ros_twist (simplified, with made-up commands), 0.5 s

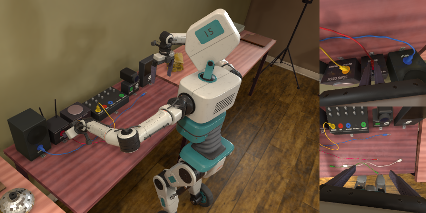R 371 26 298, 0 0 -100, 0 -100 0, 128. L 484 614 71, 68 14 -72, -20 98 1, 10. Base. Camera -583 1074 1180, 52 -59 -61, -68 -72 11

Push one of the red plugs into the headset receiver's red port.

right_twist: {linear: {x: 0.000, y: 0.000, z: 0.000}, angular: {x: 0.00, y: 0.00, z: 0.00}}
right_gripper: {position: 0.128}
left_twist: {linear: {x: 0.024, y: 0.002, z: 0.003}, angular: {x: 0.00, y: -0.02, z: 0.00}}
left_gripper: {position: 0.000}
cmd_vel: {linear: {x: 0.000, y: 0.000}, angular: {z: 0.000}}
